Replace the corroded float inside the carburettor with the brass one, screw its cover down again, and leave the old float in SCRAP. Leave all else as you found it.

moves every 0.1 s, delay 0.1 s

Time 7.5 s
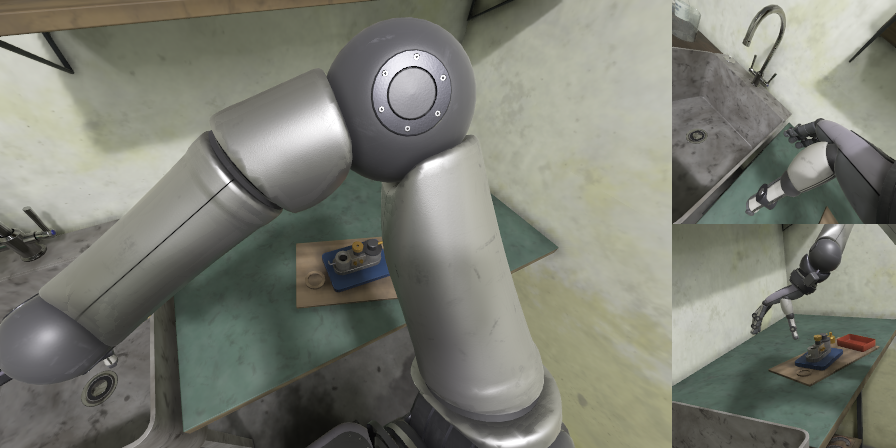C548 R419591287468595493447489584081t513490603i518589604m503590605r489590602e510521293 E470548

R472453503491488533500e524506519
R477449501489485533500e527507519
R484447499488482532500e530508519
R492447496487479529500e532510520
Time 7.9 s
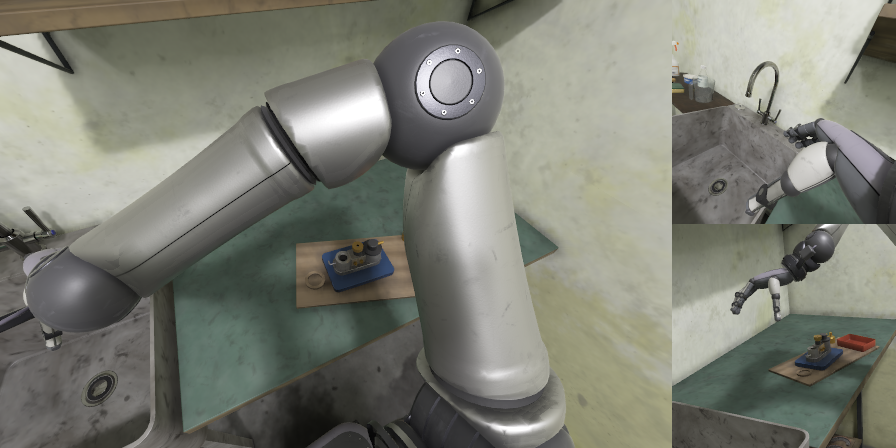C548 R410576287440577477442478578081t513490603i518589604m503590605r489590602e518523298 E470548

R502450495488477526500e534512520
R512456494489475521500e536514520
R522465494490474515500e537516519
R531476495492474508500e539518518
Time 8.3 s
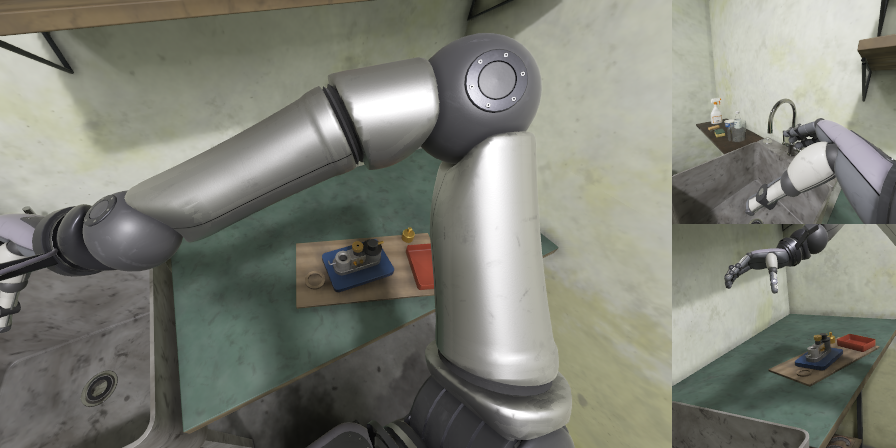C548 R412561285432557453430471566081t513490603i518589604m503590605r489590602e529526304 E470548

R539489499494475501500e540520517
R545502505497477494500e540522515
R551516513499480487500e541523513
R555530523502486480500e541525511
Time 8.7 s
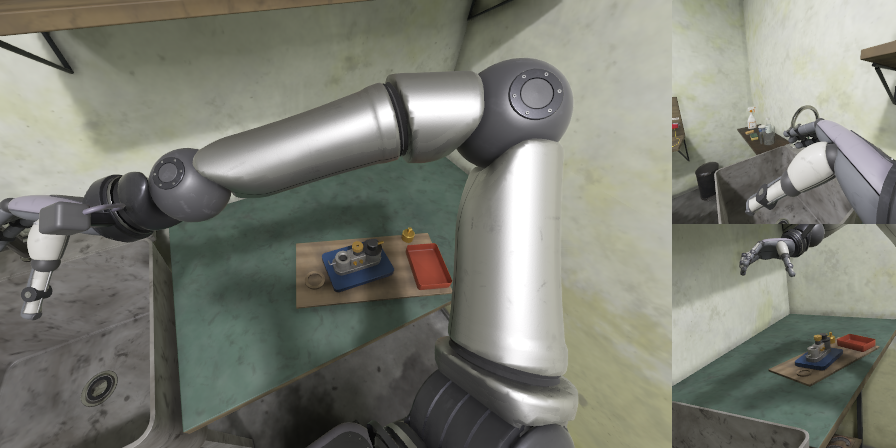C548 R424559285447554435416475548081t513490603i518589604m503590605r489590602e541532308 E470548

R558540532504492474500e541526509
R560547542507500470500e540526506
R563552552509507466500e538527504
R565555561510515464500e538527501
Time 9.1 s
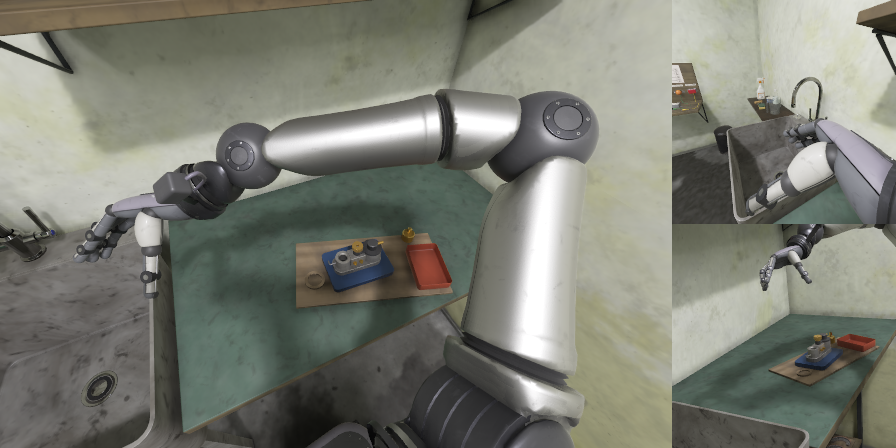C548 R443572296468569435410497543081t513490603i518589604m503590605r489590602e553540311 E470548

R567555568511522464500e536527499
R570552573512529465500e534526497
R572547575513534467500e533526495
R574541575514538469500e530525494
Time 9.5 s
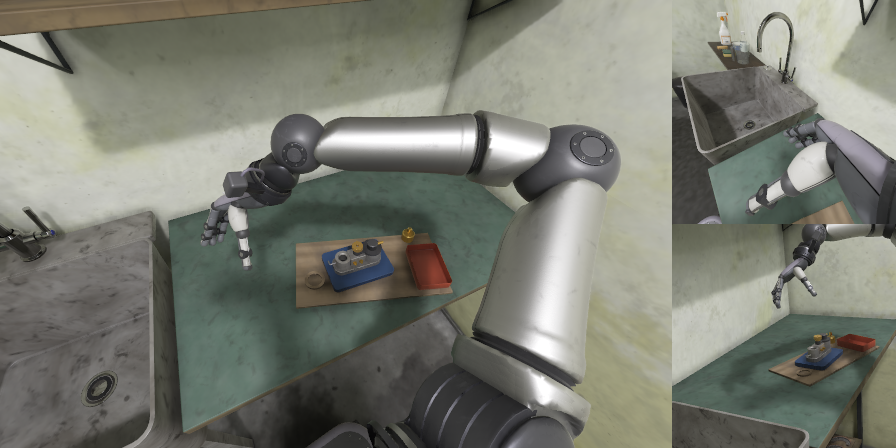C548 R464589317481584450427522565081t513490603i518589604m503590605r489590602e564549310 E470548

R575534573515541472500e528524492
R575527569515543475500e526523492
R574521563516543478500e523523492
R572515555516541481500e521520491
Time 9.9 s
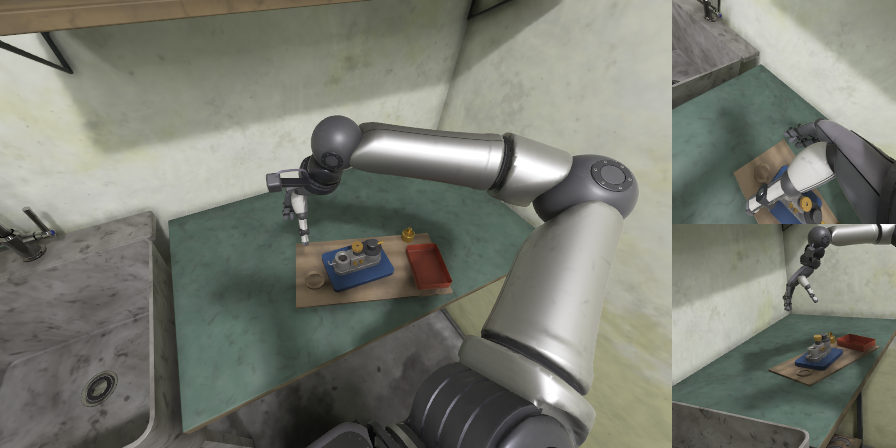C548 R487599339488594469468526591081t513490603i518589604m503590605r489590602e572556308 E470548

R568510547516539484500e519519491
R563506540515536487500
R557503532514533489500
R549501526512528491500
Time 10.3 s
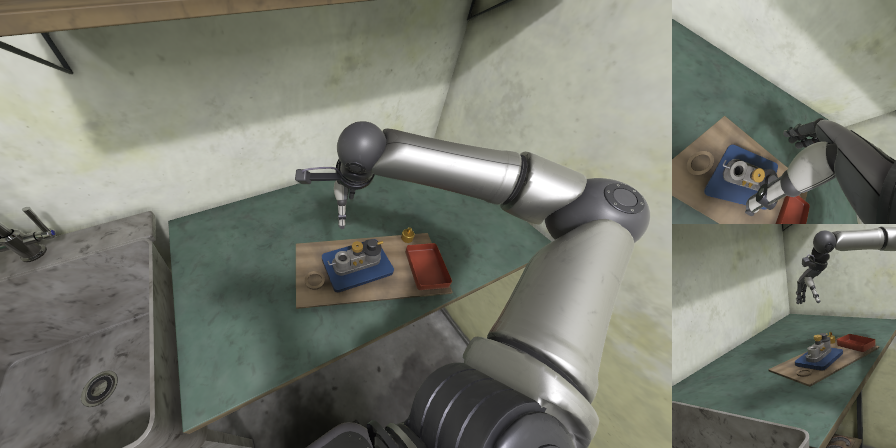C548 R507603353494599487509513599081t513490603i518589604m503590605r489590602e577561305 E470548

R540499519511523493500
R531498514509518495500
R522498509507513496500
hold
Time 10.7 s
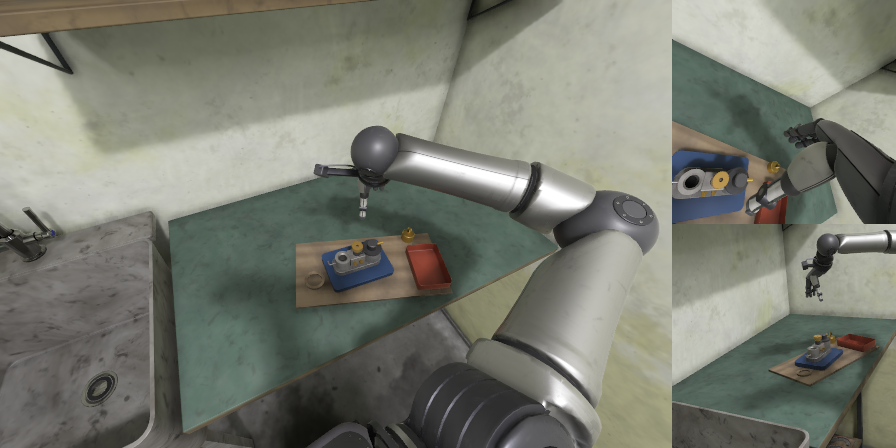C548 R519603359499600498531502595081t513490603i518589604m503590605r489590602e580564303 E470548

R506499502
hold
hold
R499499499500500500500
hold
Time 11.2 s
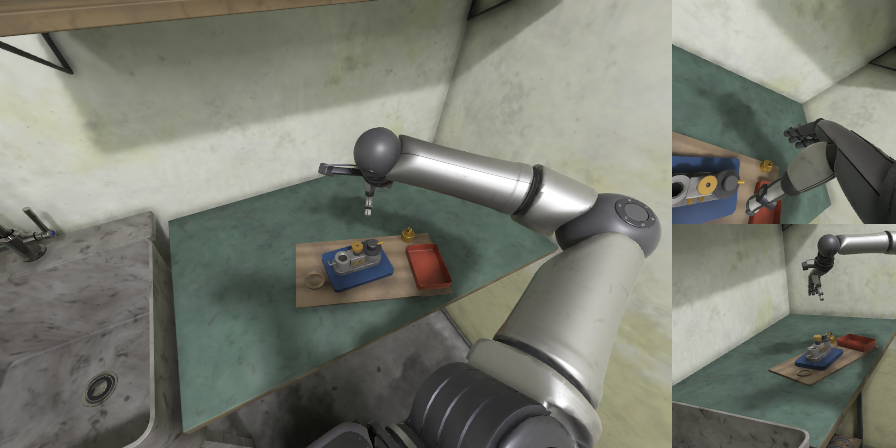C548 R521602360500600500534500594081t513490603i518589604m503590605r489590602e580564303 E470548

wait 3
R498499499
hold
hold
R499499498
hold
hold
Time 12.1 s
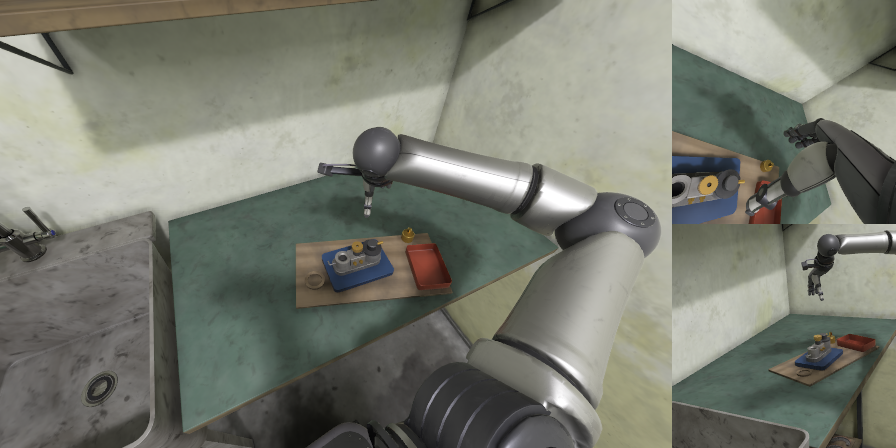C548 R520602360500600500534500594081t513490603i518589604m503590605r489590602e580564303 E470548

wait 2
Rr500499500
Ri501500500m501500500r500483501
Ri502500500r501456489
Rm502500500r502448464
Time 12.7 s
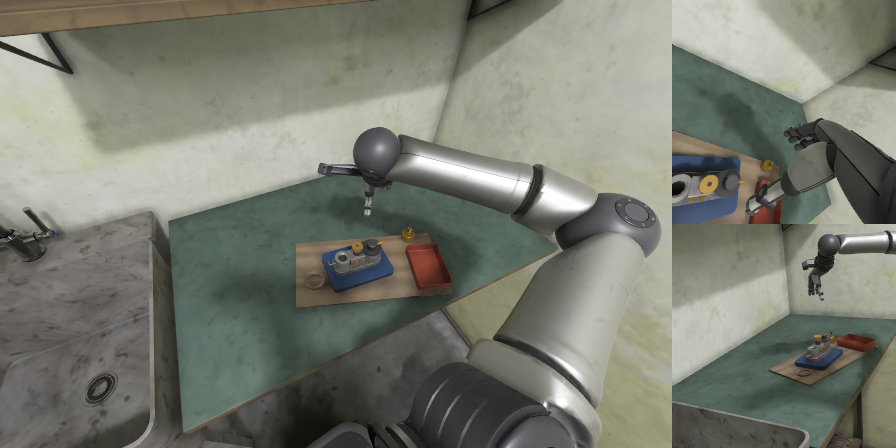C548 R520602360500600500534500594081t513490603i519589604m504590605r490568602e580564303 E470548

Rr502465456
Rr501488467
hold
Rr500500495
